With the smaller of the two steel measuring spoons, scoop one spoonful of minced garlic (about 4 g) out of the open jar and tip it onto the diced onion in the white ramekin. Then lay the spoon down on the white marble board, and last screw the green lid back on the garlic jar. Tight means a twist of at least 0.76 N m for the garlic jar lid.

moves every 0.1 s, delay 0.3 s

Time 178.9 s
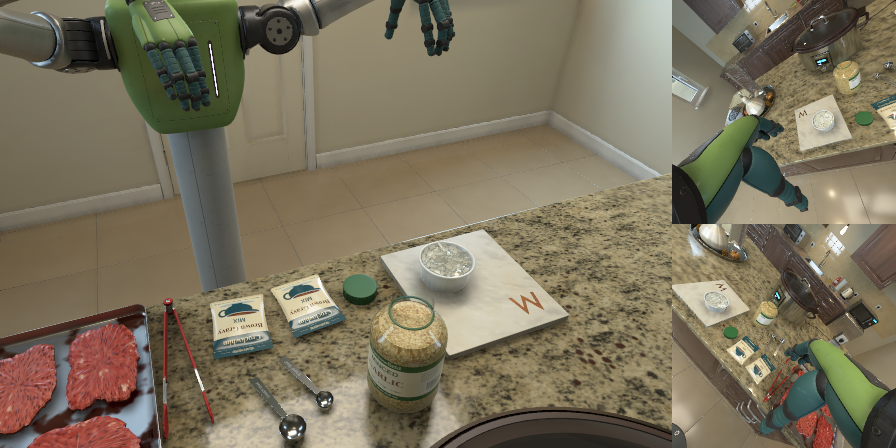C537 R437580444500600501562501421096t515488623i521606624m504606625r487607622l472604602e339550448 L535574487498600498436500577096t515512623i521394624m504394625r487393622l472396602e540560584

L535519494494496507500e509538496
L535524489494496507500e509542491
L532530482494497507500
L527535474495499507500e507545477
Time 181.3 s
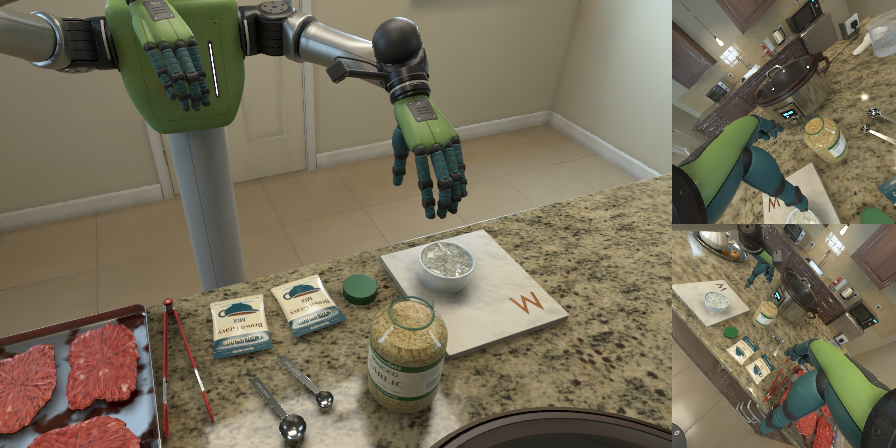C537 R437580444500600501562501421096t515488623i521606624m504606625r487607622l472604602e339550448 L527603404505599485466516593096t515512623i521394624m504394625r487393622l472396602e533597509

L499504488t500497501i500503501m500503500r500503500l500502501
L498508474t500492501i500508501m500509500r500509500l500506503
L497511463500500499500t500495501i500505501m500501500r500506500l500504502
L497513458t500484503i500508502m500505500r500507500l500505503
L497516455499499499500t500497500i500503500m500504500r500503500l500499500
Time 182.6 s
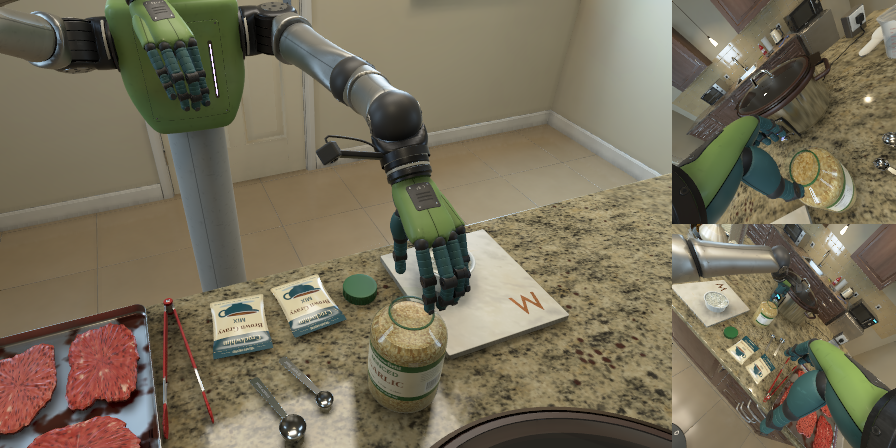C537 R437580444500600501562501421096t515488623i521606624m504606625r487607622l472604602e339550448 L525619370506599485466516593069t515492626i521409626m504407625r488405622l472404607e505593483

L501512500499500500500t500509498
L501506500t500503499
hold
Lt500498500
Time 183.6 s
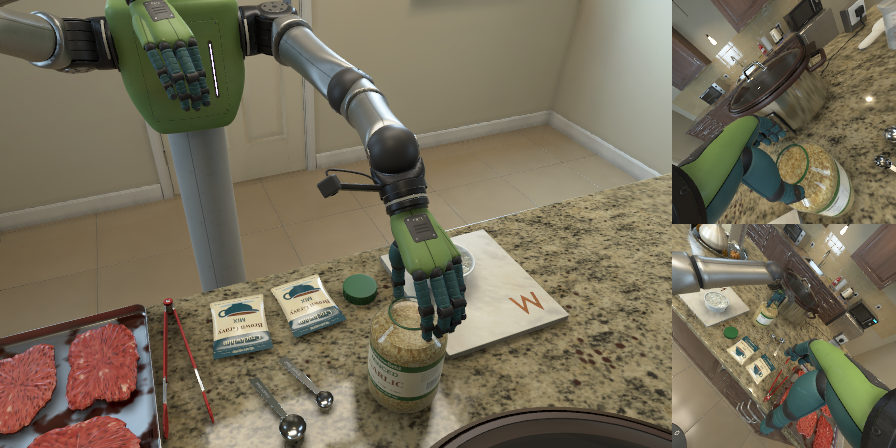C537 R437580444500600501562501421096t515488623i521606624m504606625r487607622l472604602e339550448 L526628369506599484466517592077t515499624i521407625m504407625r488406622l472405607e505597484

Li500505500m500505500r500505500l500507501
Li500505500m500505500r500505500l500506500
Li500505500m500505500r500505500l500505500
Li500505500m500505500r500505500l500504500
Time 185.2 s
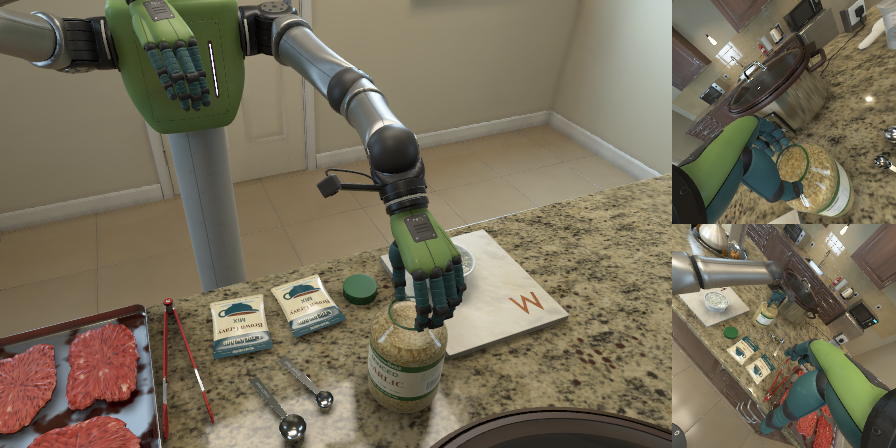C537 R437580444500600501562501421096t515488623i521606624m504606625r487607622l472604602e339550448 L525628369506599484466517592054t515495624i521426625m504426625r488430622l472429609e505597484

Lm501513497
Lt503461492
hold
L500498500
L499495501
L497493503
L494490506
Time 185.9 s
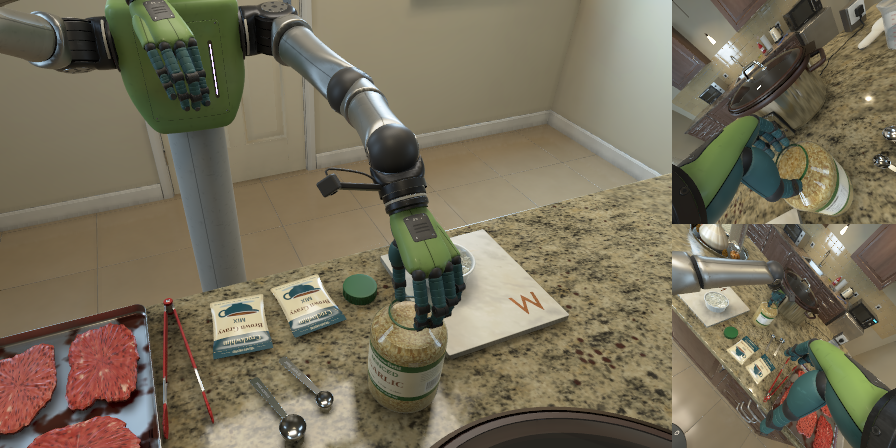C537 R437580444500600501562501421096t515488623i521606624m504606625r487607622l472604602e339550448 L525627370506599485466517593051t516492624i522426625m504426626r488433622l472431609e506597484

L490490510e515503510
L487490513
L485491516
L484488518
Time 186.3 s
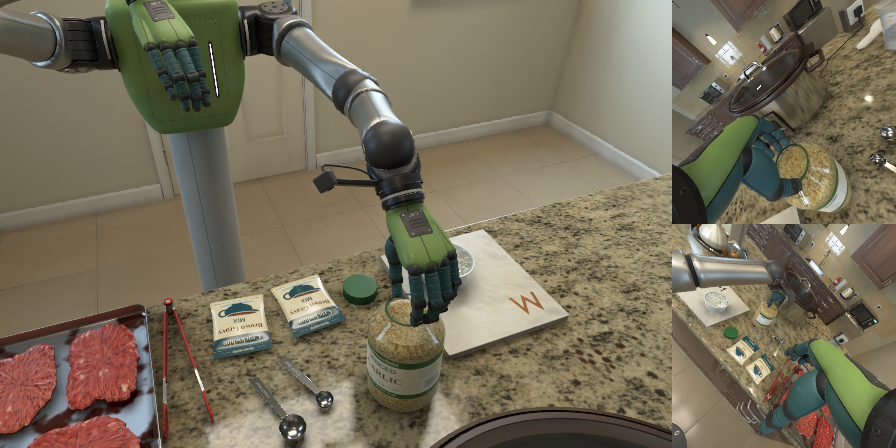C537 R437580443500600501562501421096t515488623i521606624m504606625r487607622l472604602e339550448 L523627372506599484466517592051t516492624i522426626m504426626r488433622l472431609e510599486

L485490517
L486492515
L489497512
L492499509
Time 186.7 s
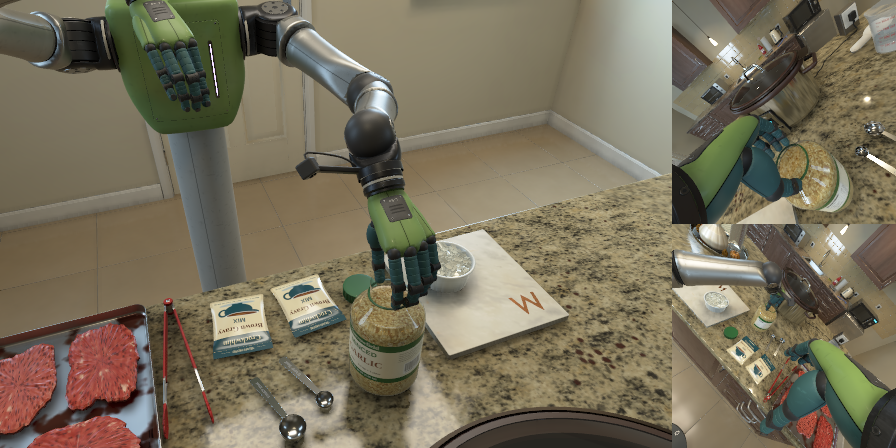C537 R437580443500600501562501421096t515488623i521606624m504606625r487607622l472604602e339550448 L517625379506598484466518592051t516492624i522426626m504426626r488433622l472431609e516603492

L495499505
L497499503
L498500502
L499499502
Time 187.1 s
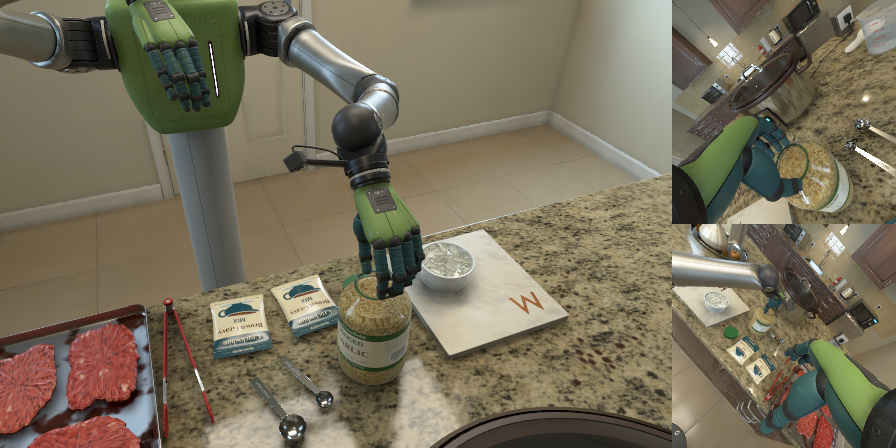C537 R437580444500600501562501421096t515488623i521606624m504606625r487607622l472604602e339550448 L513626383506598484466518592051t516492624i522426626m504426626r488433622l472431609e519605495

hold
hold
L500505501t501472496i499517496m500511496
L500506501t500490500i499506499m500504499
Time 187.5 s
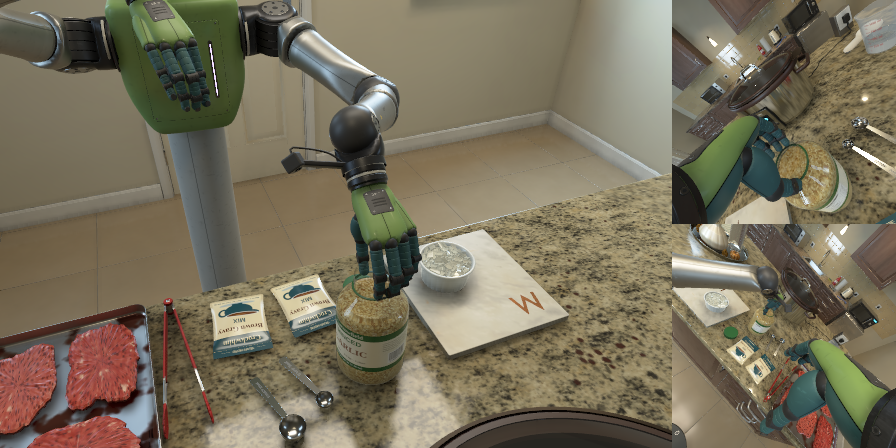C537 R437580444500600501562501421096t515488623i521606624m504606625r487607622l472604602e339550448 L513627383506598484466518592051t516492624i522426626m504426626r488433622l472431609e519606495

Lt500501500i500499500m500499500r500499500l500499500
Lt500501500i500499500r500498500l500498500
L500505501t500502500i500499500m500499500r500497500l500497500
Lt500503500i500499500m500499500r500497500l500497500
Lt500504500i500495500m500495500r500493500l500493500
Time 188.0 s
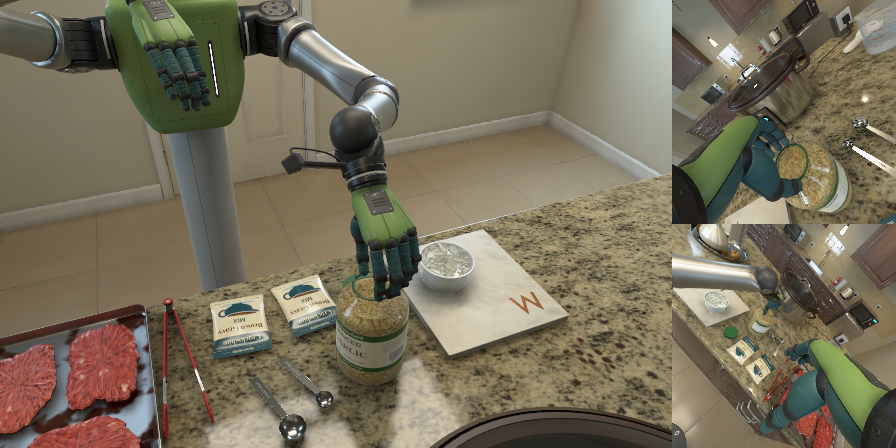C537 R437580444500600501562501421096t515488623i521606624m504606625r487607622l472604602e339550448 L512627383506598483466518592053t516492624i521424626m504424626r488433622l472431609e519606495

L500503501t500506499i499490499m500488498r500484500l500483500
L500496501t500509500i499484499m500483498r500483501l500479498
L499486501t499511500i499482499m500482499r500480500l500481496
L497478500t499506500i500490500m500490500r500485500l500489496
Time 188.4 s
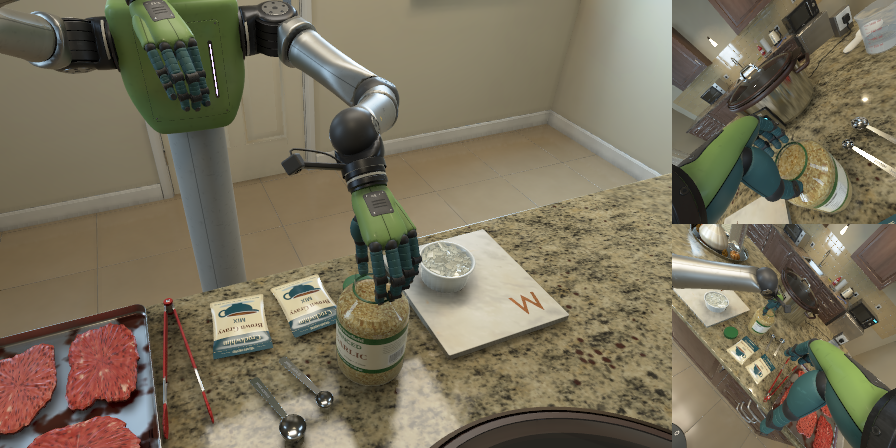C537 R437580444500600501562501421096t515488623i521606624m504606625r487607622l472604602e339550448 L512628383506598483466518592061t516495624i522418626m504420627r488428622l472427609e519606495

L495474499i500498500m500497500r500490499
L494474498t500499500m500501500e496483494
L494479498
L496488499
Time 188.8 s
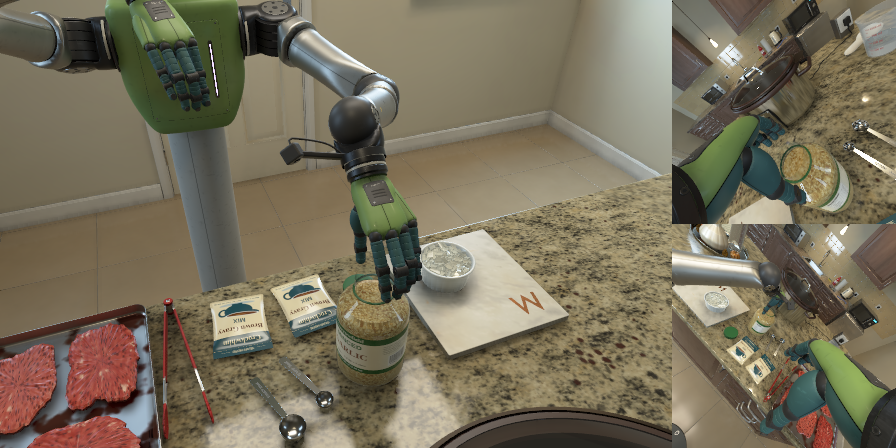C537 R437580444500600501562501421096t515488623i521606624m504606625r487607622l472604602e339550448 L512622383506598483466518592091t515506624i521399625m504400625r488405622l472403606e518604494

L498496500
hold
hold
Lm500501500
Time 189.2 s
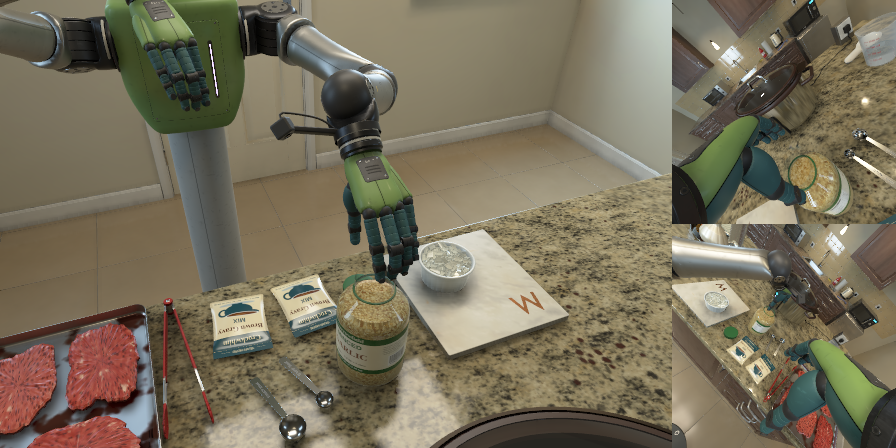C537 R437580444500600501562501421096t515488623i521606624m504606625r487607622l472604602e339550448 L510613382506598484466517592089t515505624i521401625m504401625r488401622l472401605e517598492

Lt500501500i498498500m500514498r500508500l500501501
Lt500504499i496495499m501541483r500535493l502520505
Lt500506499i495494499m501548464r501554471l506549495
Lt500506499m502537454r502548454l508558468
Li498498499r502524454l504536453
Lr501505473l501511462
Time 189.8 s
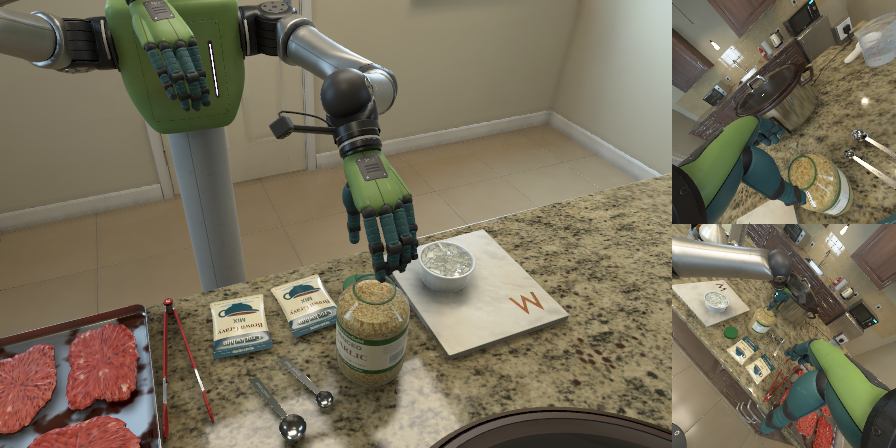C537 R437580444500600501562501421096t515488623i521606624m504606625r487607622l472604602e339550448 L510613382506598484466517592078t515508624i518398625m505431616r488424619l473413609e517598492

Lm500501495l499498484
Lr500499497l501500497
Lm500500499l501500498
Rt500497499i500504498m500501499 Lr500500499
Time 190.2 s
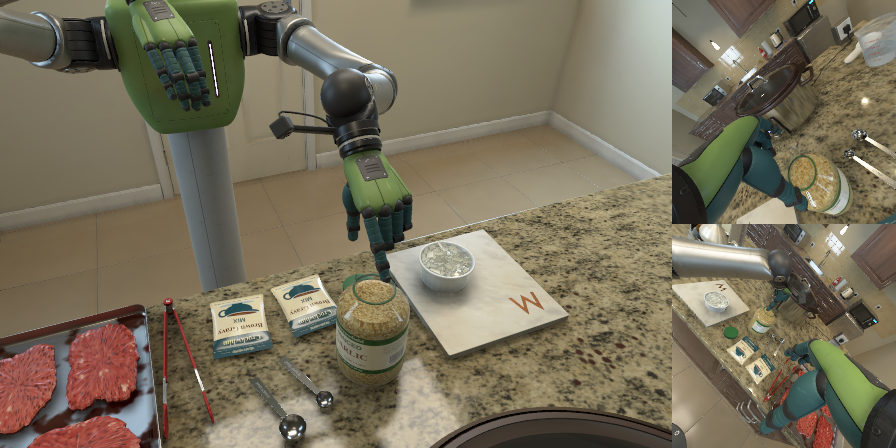C537 R437580444500600501562501421096t515488623i521606624m504606625r487607622l472604602e339550448 L510613382506598484466517592072t515512623i516395624m506456576r490460569l478462566e517598492

Rt499490495i500512494m500508496r500504498l500502499
Rt499483490i500519488m500514491r500508495l499507495 Ll500500498
Rt501481487i500519487m500516489r500518488l499513490
Rt500485488i500515488m500515488r500519486l499515487 Ll500500499
Rt502491493i500508492m500510492l498514486
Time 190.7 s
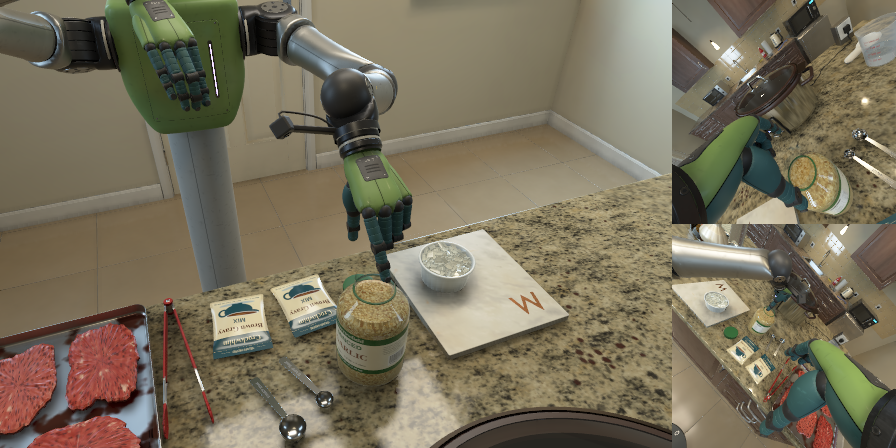C537 R437580444500600501562501421096t514481620i521610622m504611623r487609621l472605602e339550448 L510613382506598484466517592072t515513623i515395623m506456575r490460566l479461561e517598492

Rt501496496m500507494r500508493
Rt498499499
Rt497500499l499504496
Rt500500499
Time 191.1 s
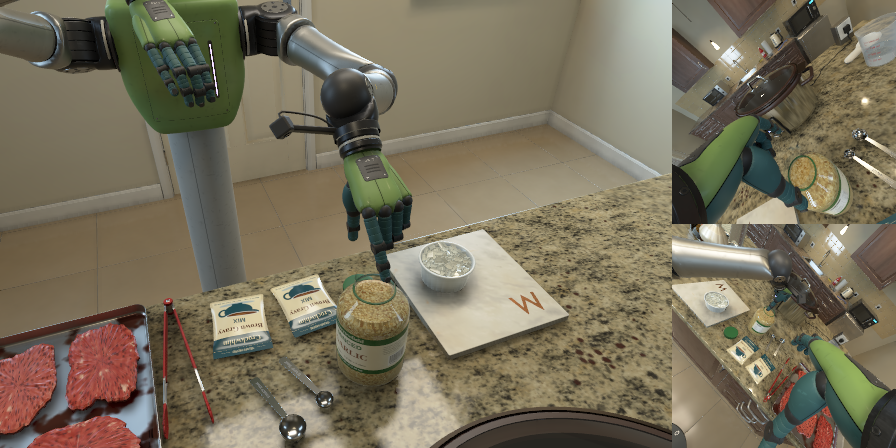C537 R437580444500600501562501421096t516464608i521629608m504628610r487628606l470621588e339550448 L510613382506598484466517592072t515513623i515395623m506456575r490460566l479461560e517598492

Lt500498501i499506502
R500504494501502497500 Lt500493502i499514502
R501509486502504493500 Lt500489502i500517497
R501514478503506489500 Lt500487501i500512495
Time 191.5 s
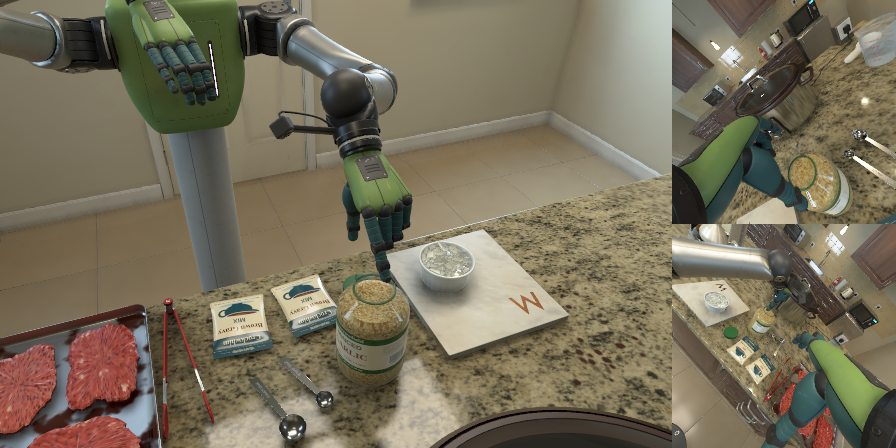C537 R437580444500600501562501421096t514464607i521630607m504630608r487631604l469624584e339550448 L510613382506598484466517592072t515513623i515395623m506456575r490460566l479461560e517598492

R503517474504508487500 Lt500489498i500510488
R503519471505509485500 L495500498500503498500t500491494i501511485
R502520470505509484500 L489500495500507496500t500491488i501511488
R502521470504509484500 L482500493501511494500t501489484i502510494
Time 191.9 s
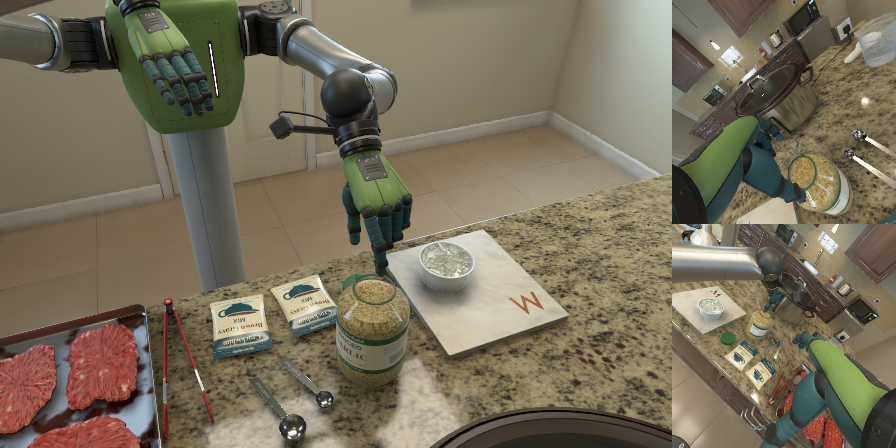C537 R438583438509600503557498418096t516464606i521630607m504630608r487631604l469625583e336555447 L510613382506598484466517592052t515502625i515413622m506456575r490460566l479461560e517598492

R503521470504509484500e486525498 L479500492501514493500t501490487
R503521469504509484500 L478501491500516492500t501489493i500505500
R502521470505509484500 L477502491500516492500t501490497i500503500
R502522470505510484500 L478506492500516492500t500498499i501505499m500500499r500500499
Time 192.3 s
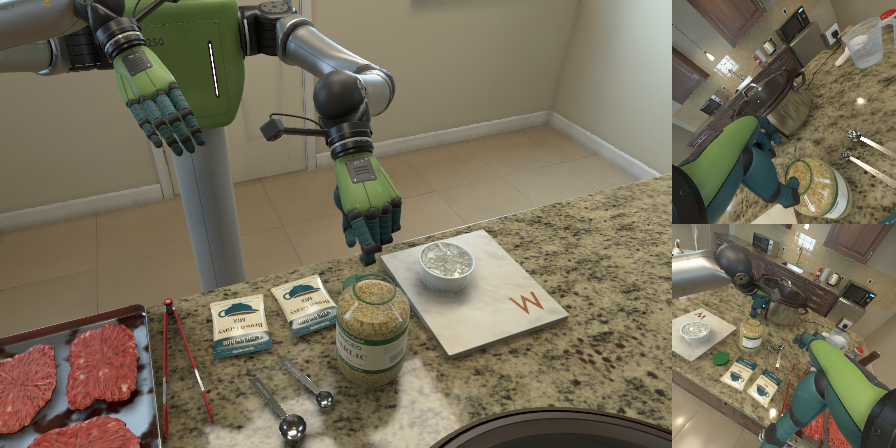C537 R441593424535593508542492410096t516464606i521630607m504630608r487631604l469625583e328569444 L504613380511598484479518596029t516486611i517428608m506456575r490460566l479461560e514598490

R503521470504510484500 L481512493500517492500t500504500i500501500m500500499r501500500
R503521470504509484500 L486522495500517492500t500500501m500501500r501500500
R503521470505509484500e497526500 L490529497500516491500t500498500m500500501r500500501
R504522470505510484500e500526500 L491534498500516491500r499500500
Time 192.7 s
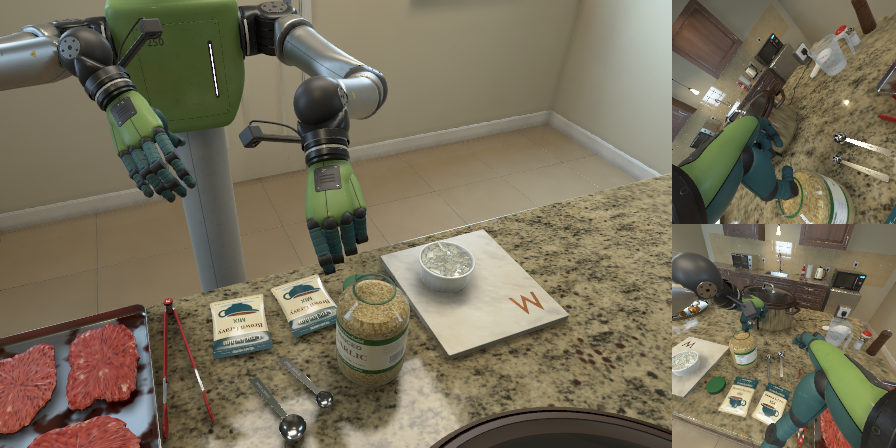C537 R443601413554583509529491405096t516464606i521630607m504630608r487631604l469625583e325578443 L496614376518597481502519598018t517477606i517432607m506456574r490460566l479461560e511598487

R504522470504510484500 L493536498500517492500t500497499i500503499m500499500
R504522471504509484500 L494538498501517492500t501491498i502509497m500500497r500500497l500500498
R503521473504509485500 L494539498501516492500t501498500i500499500m500500499r501500500l501500500e498512502
R503518477504508487500 L494538498500516492500m500500501r500500501
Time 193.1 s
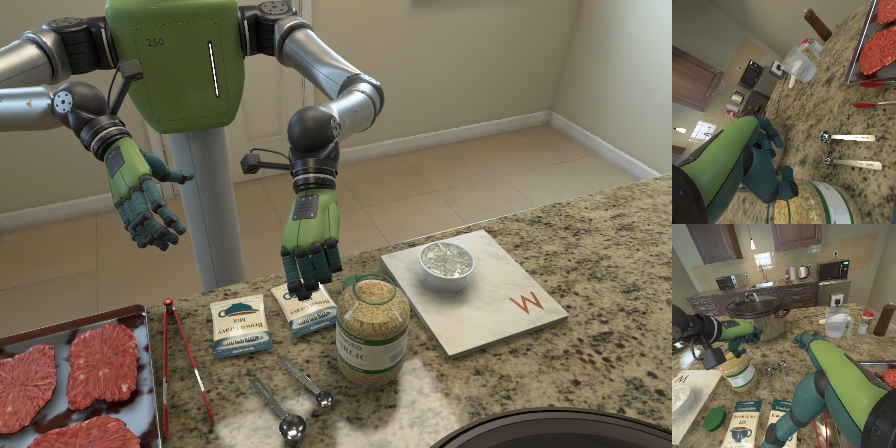C537 R445609400573568505514493401096t516464606i521630607m504630608r487631604l469625583e324590443 L491626375525594477529516595018t517477606i517432608m506457575r490460566l479461560e510603488

R502515481503506490500 L495538499500517492500t500503501l500500501
R501509489502504494500 L494537499500516492500m500500501
R500503496 L494535499500515492500
L495530499500513493500
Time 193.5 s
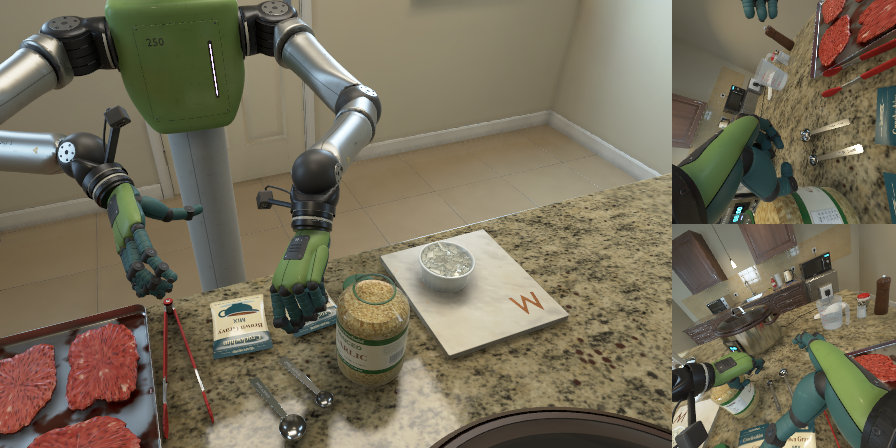C537 R448618387587549499499499400096t516464606i521630607m504630608r487631604l469625583e327605444 L488644373531590470556508583014t517474606i517432607m506456574r490460566l479461559e508611488

L496525499500511495500
L498516500500507497500
hold
hold
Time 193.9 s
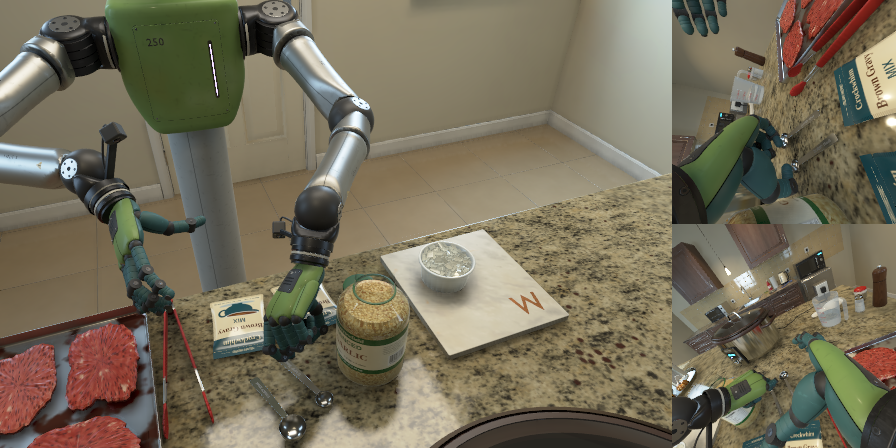C537 R448620385589546497496500400096t516464606i521630607m504630608r487631604l469625583e328607444 L486658372533587464573501569016t517474606i517431607m506456574r490460566l478461560e504616487

hold
hold
L500504499t500502500i500499500
L499509499
L498513499501499500500
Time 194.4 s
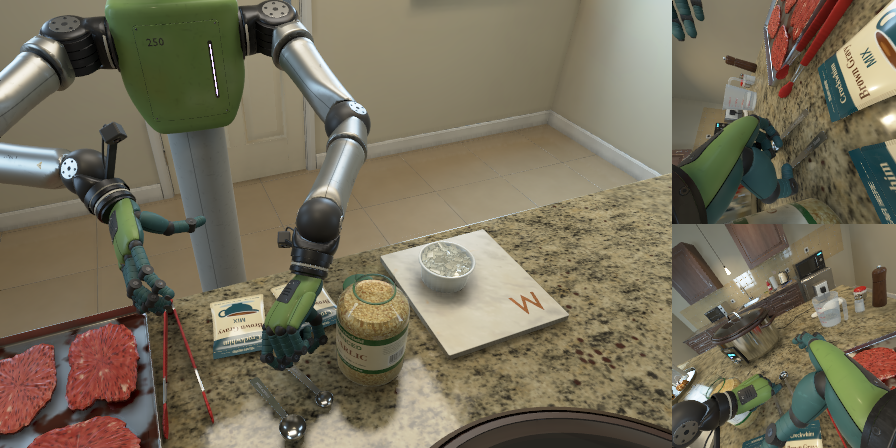C537 R448620385589546497496500400096t516464606i521630607m504630608r487631604l469625583e328607444 L485661372533586462576500565016t517474606i517431607m506456574r490460566l478461560e504616487

L499514499
L499513499
L499512499
L499510500
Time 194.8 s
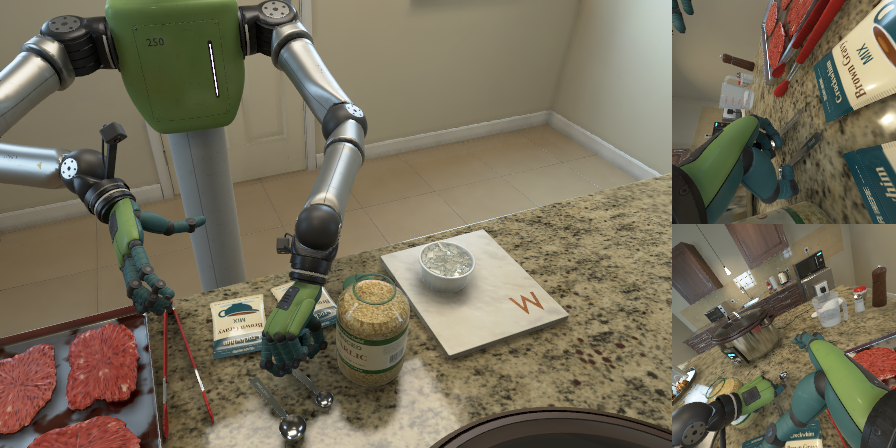C537 R448620385589546497496500400096t516464606i521630607m504630608r487631604l469625583e328607444 L485666372533587463575499566018t517476606i517430607m506456574r490460566l478461560e502618487

L500508500
hold
L500501500
hold
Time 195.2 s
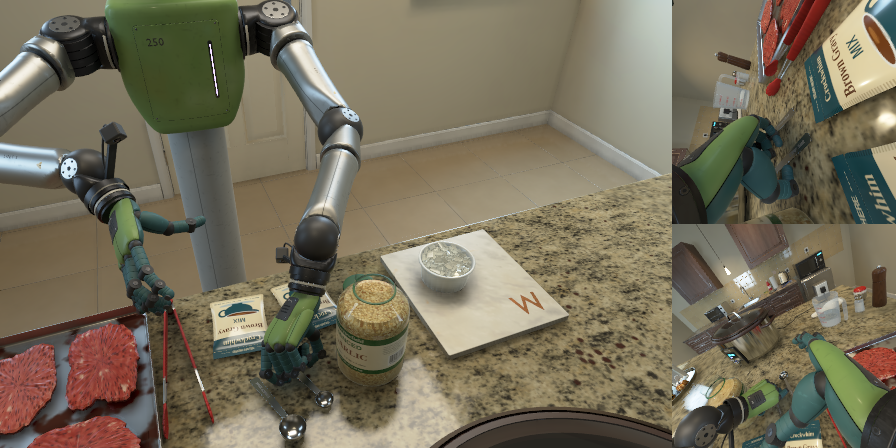C537 R448620385589546497496500400096t516464606i521630607m504630608r487631604l469625583e328607444 L485670372533587463575499566018t517476606i517430607m506456574r490460566l478461560e500620487

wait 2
L500502500
L500504500
L500506500
L500506500
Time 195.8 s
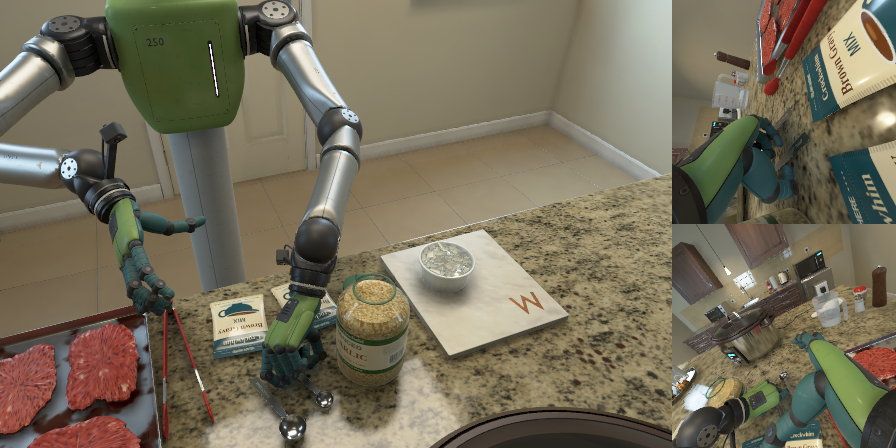C537 R448620385589546497496500400096t516464606i521630607m504630608r487631604l469625583e328607444 L485671372533587463575499566018t517476606i517430607m506456574r490460566l478461560e500620487

L500505500
L500505500
L500500500
hold
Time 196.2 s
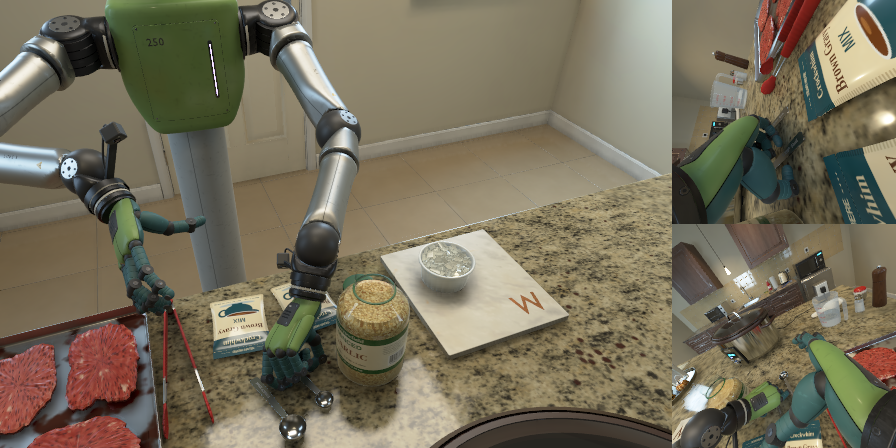C537 R448619385589546497496500400096t516464606i521630607m504630608r487631604l469625583e328607444 L485672372533587463575499566018t517476606i517430607m506456574r490460566l478461560e499621487

Li500499501
hold
hold
hold
Lt500496500i500504500
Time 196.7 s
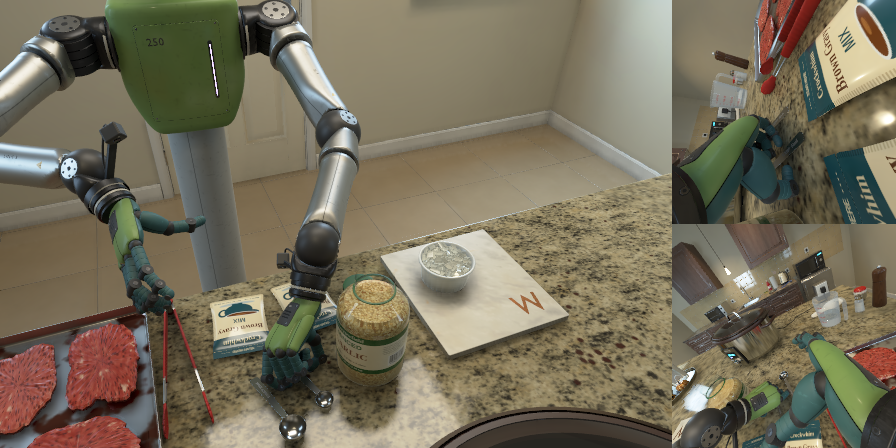C537 R448620385589546497496500400096t516464606i521630607m504630608r487631604l469625583e328607444 L485672372533587463575499566018t517476606i517430608m506456574r490460566l478461560e499621486

Lt500495500i500505500
hold
Li500505500
Lt500498500i500505500
hold
Lt500497500i500505500
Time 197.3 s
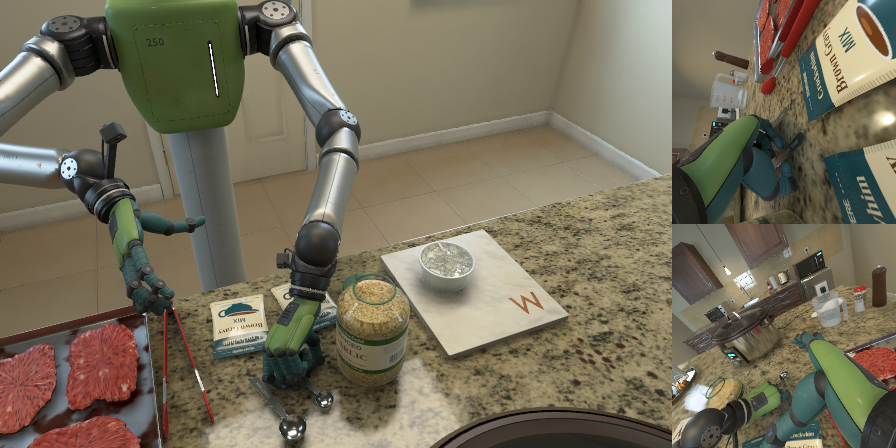C537 R448620385589546497496500400096t516464606i521630607m504630608r487631604l469625583e328607444 L485672372533587463575499566011t517472606i517435608m506457574r490460566l478461560e499621486

Lt500497500i500505500
Lt500497500
Lt501497500i501505500
Lt501497500i501505500
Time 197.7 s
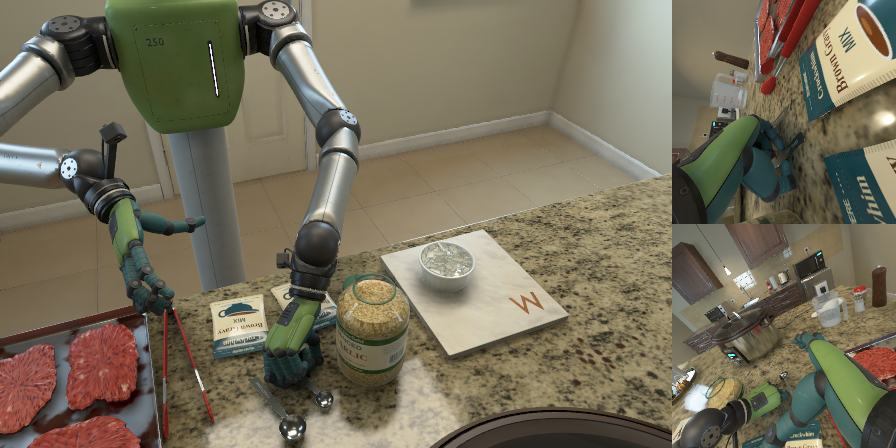C537 R448620385589546497496500400096t516464606i521630607m504630608r487631604l469625583e328607444 L485672372533587463575499566005t517469606i518440608m506457574r490460566l478461560e499621486

Lt500501500i500501500
L500502501t500498498i500502498m500500498r500500498l500500499
Li500502498m500500497r500500497l501500497
L500502500t501495498i501504498m500500497
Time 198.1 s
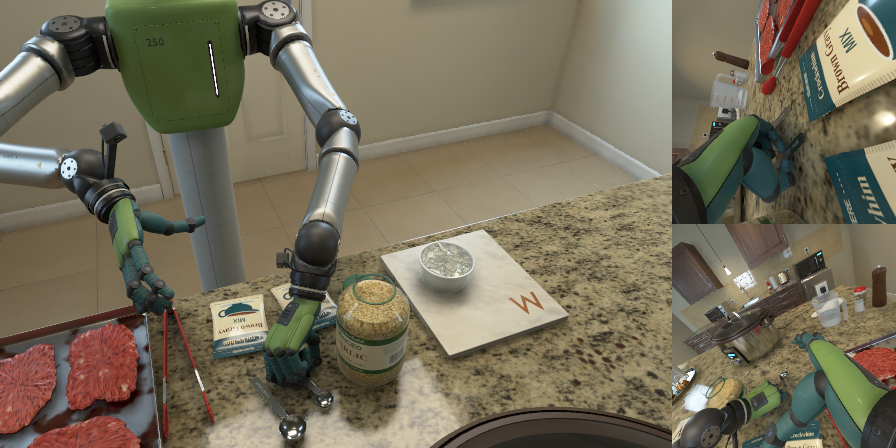C537 R448619385589546497496500400096t516464606i521630607m504630608r487631604l469625583e328607444 L485672372533587463575499566002t518467607i519443608m506457574r490460566l478461560e499620486

Lt501497499m500500497r500500497l501499497
L500502500m500500497r500500497l501500497
Lt500497499m500500497l500500498
Lm500500497r500500497l500500498
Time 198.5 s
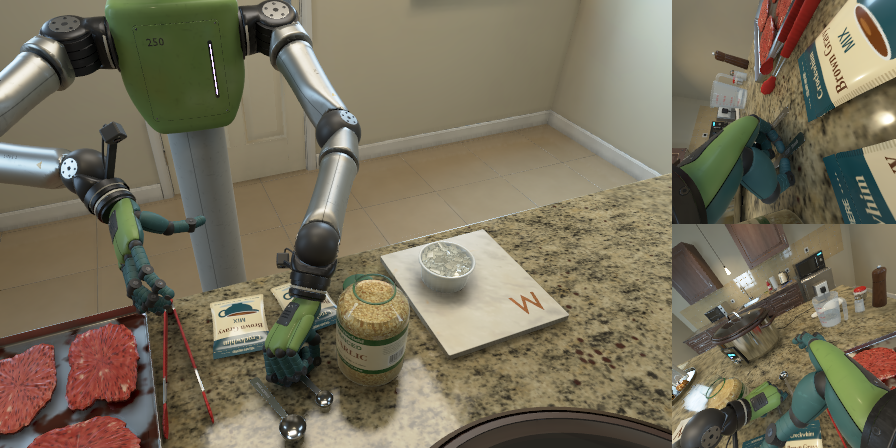C537 R448619385589546497496500400096t516464606i521630607m504630608r487631604l469625583e328607444 L485672372533587463575499566001t517466606i519443607m506456571r490460563l479461557e499621487

hold
Lm500500497r500499498l500499498
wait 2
L500499500t501496498i501505498m500499500r500499499l500499500
L500498500t502490495i502510495
L500496500t502485492i503515492m500499500r500499499
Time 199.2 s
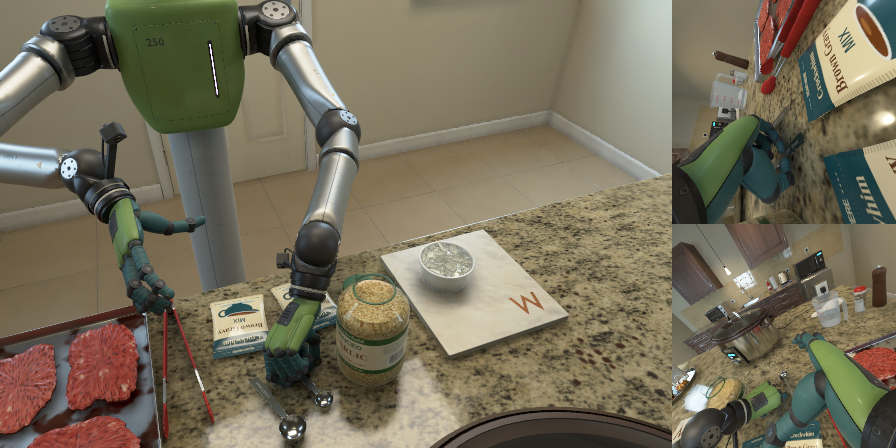C537 R448619385589546497496500400096t516464606i521630607m504630608r487631604l469625583e328607444 L485672372533587463575499566001t517466606i519443607m506456565r490459559l478460553e499621487

L500494500t501489495i501510495m500500498r500499499l500499499
L500492500t500493497i500507497m500500498r499499498l500499498
L500493500t500496498i500503499m500500499r499499499l500500499
L500494499i500502500m500500502r500500501l501501501
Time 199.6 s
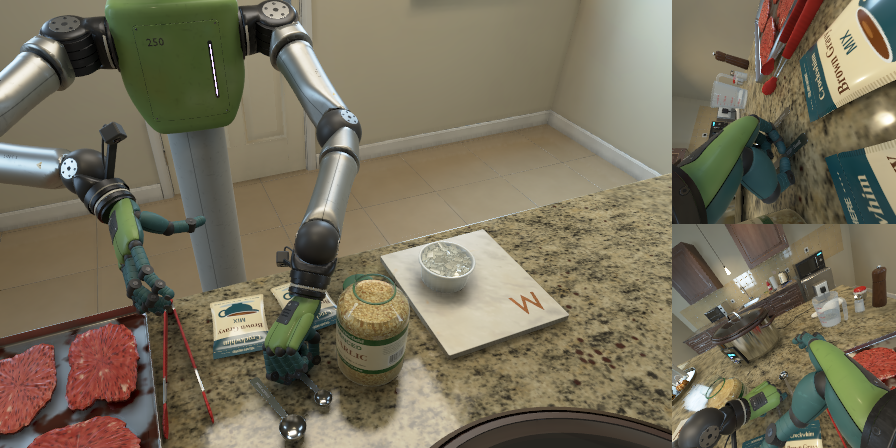C537 R448620385589546497496500400096t516464606i521630607m504630608r487631604l469625583e328607444 L485671372533587463575499566000t518465606i519445607m506455565r490458558l478459553e500620487

L500495499m500501503r500501503l501501503
L500497500
Li501504498m500500503r500501502l500501502
hold
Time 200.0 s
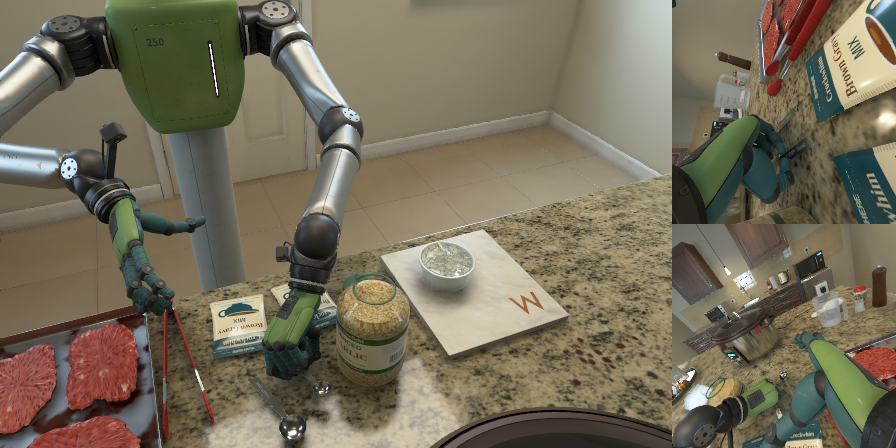C537 R448620385589546497496500400096t516464606i521630607m504630608r487631604l469625583e328607444 L484668372533587463575499566000t517465606i519445608m506456565r490458558l479459553e500619487

hold
hold
hold
hold
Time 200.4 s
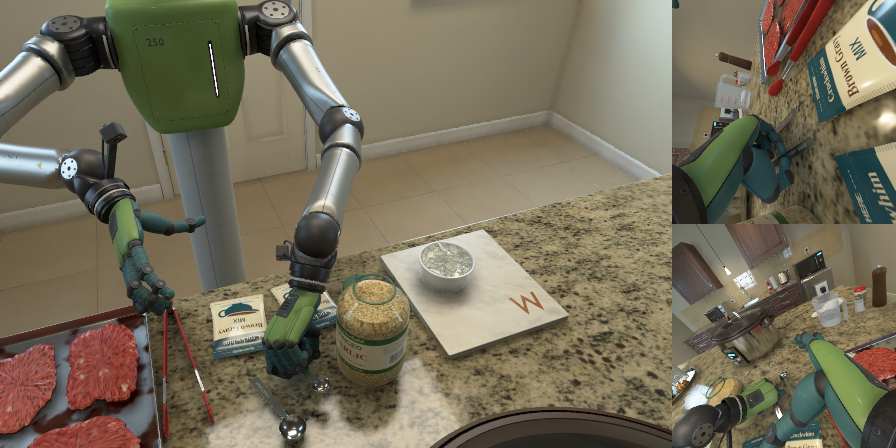C537 R448620385589546497496500400096t516464606i521630607m504630608r487631604l469625583e328607444 L485668372533587463575499566000t517465605i519446608m506456568r490459560l478460555e501619487

L500502500
L500505500
L500507500
L500508500
L500507500r500500501
L500507500t501496499l501500501
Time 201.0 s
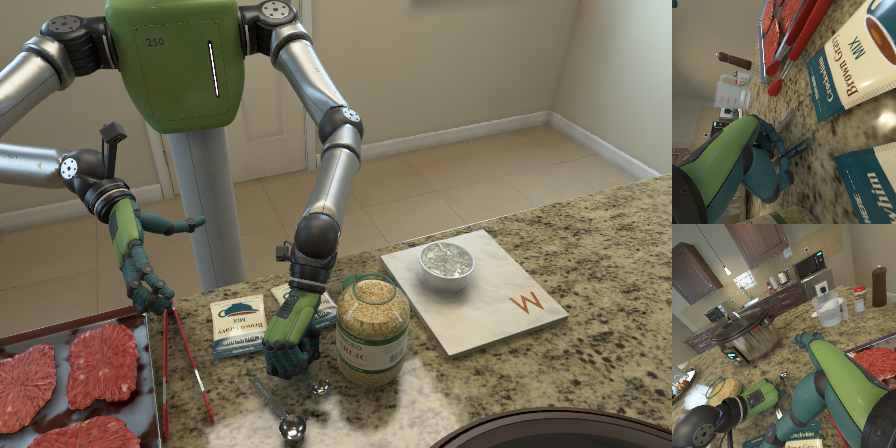C537 R448620385589546497496500400096t516464606i521630607m504630608r487631604l469625583e328607444 L485669372533587463575499566000t517465605i519446607m506456568r490459560l478460555e500620487

Lm500500501
L500503500499500499500r500500501
L500501500
hold
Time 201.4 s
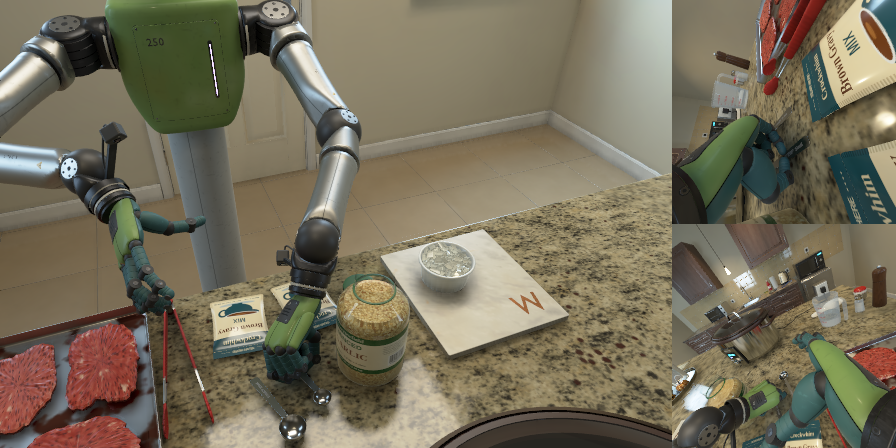C537 R448620385589546497496500400096t516464606i521630607m504630608r487631604l469625583e328607444 L485671372533587464575499566000t517465605i519445608m506456568r490459561l478460555e499620486

hold
Lt501499500i500499499m500500502r500500501l500500501
Lt500506501i499491500r500500502l500500502
Lt500510501i498486500m500500502l500500503
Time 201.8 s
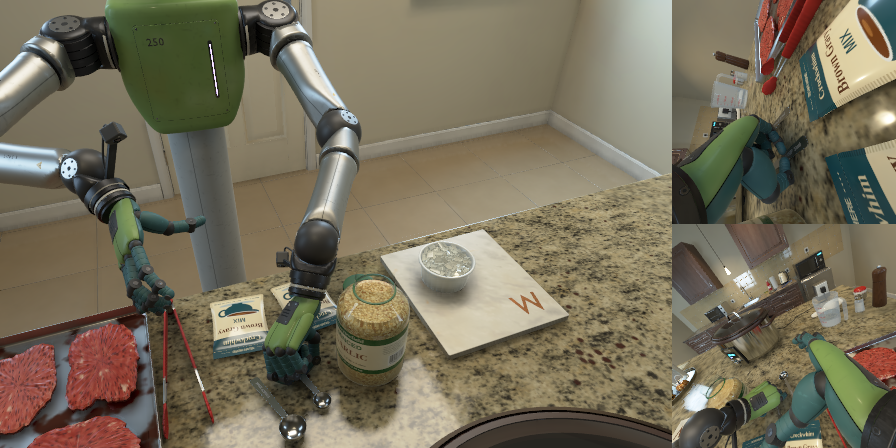C537 R448620385589546497496500400096t516464606i521630607m504630608r487631604l469625583e328607444 L485672372534587463575499566000t517465606i519445608m506456569r490459562l479460556e499621487

Lt500510501i498487500m500500502r500500502l500500502
Lm500500503r500500502
Lt500502500l500501501
hold
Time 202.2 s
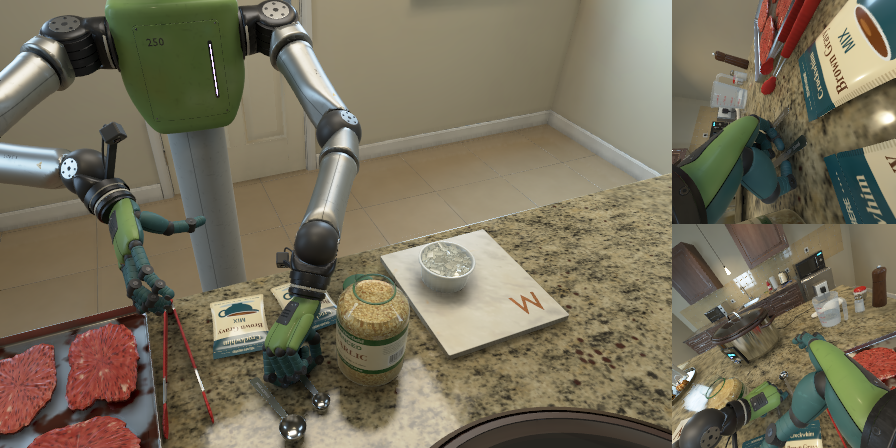C537 R448620385589546497496500400096t516464606i521630607m504630608r487631604l469625583e328607444 L485672372534586463575499566014t517474607i517433608m506456571r490459564l479460558e500621487

Lr500501501
Li500501500
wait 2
L501499499500501500500
L502499498499503499500
L502499497498505499500
L503500497498505499500
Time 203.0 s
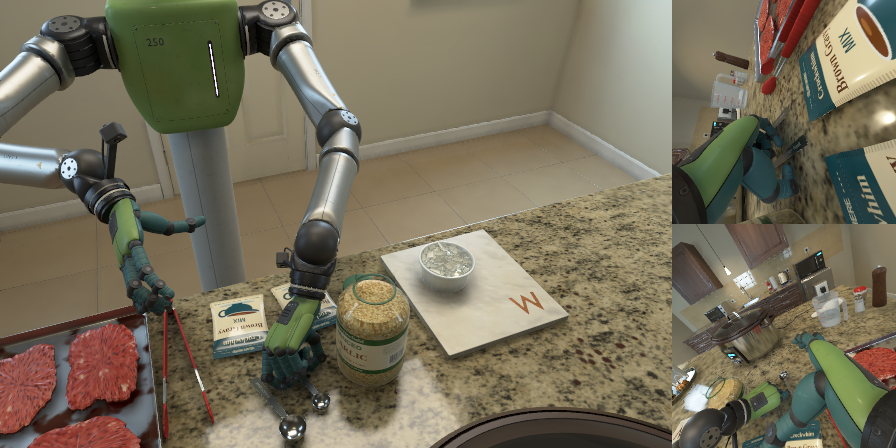C537 R448620385589546497496500400096t516464606i521630607m504630608r487631604l469625583e328607444 L485672372534586463575499566017t517476607i517431607m506456574r490460566l478461559e499621487

L503501498499504499500
L501503499
L500504500
L500505500
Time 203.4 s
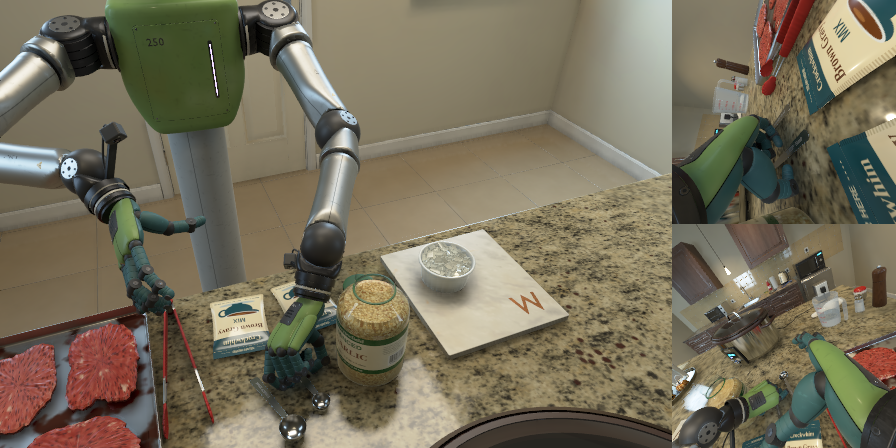C537 R448620385589546497496500400096t516464606i521630607m504630608r487631604l469625583e328607444 L486672370532585458580499560017t517476607i517431607m506456574r490460566l478461559e499621486

L500505500
L500500500
Li500499501
hold
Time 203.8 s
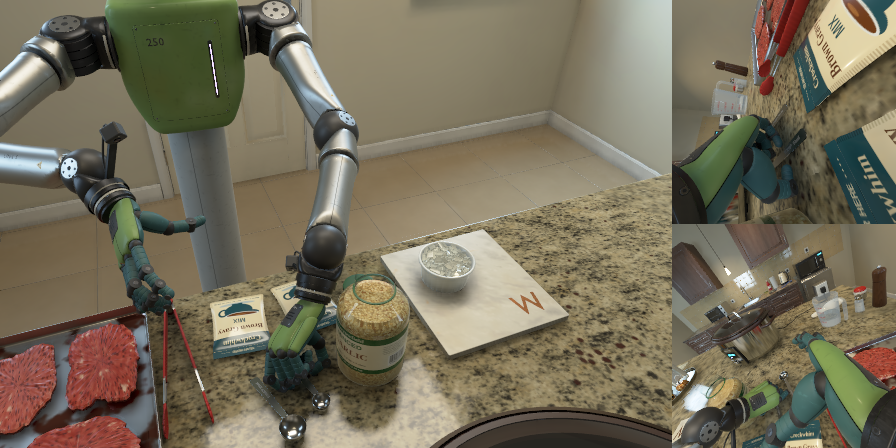C537 R448619385589546497496500400096t516464606i521630607m504630608r487631604l469625583e328607444 L486672370532585458580499560017t517476606i517431607m506456574r490460566l478461559e498621486

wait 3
Lt500496500i500504500
L500501500t500495500i500505500
L501502500
Li501505500
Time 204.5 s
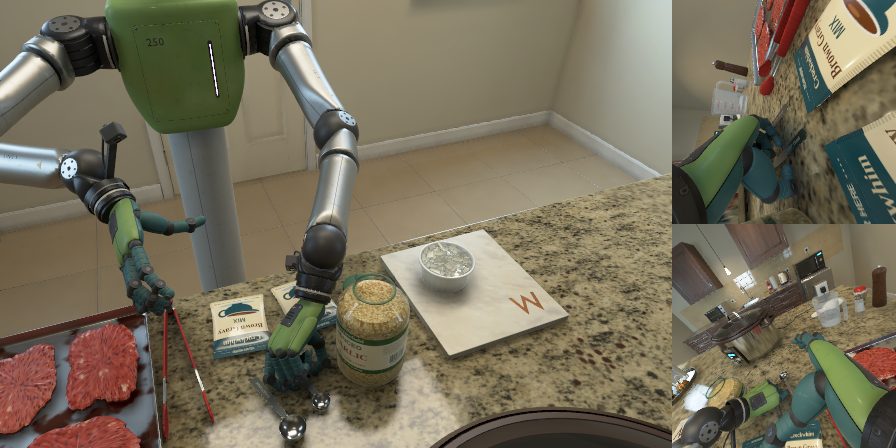C537 R448620385589546497496500400096t516464606i521630607m504630608r487631604l469625583e328607444 L486672370532585458580499560017t517475607i517431608m506456574r490460566l478461559e498621486

L501503500i501505500
Lt501499500i501505500
Lt501498500i501505500
L501503501t500497500
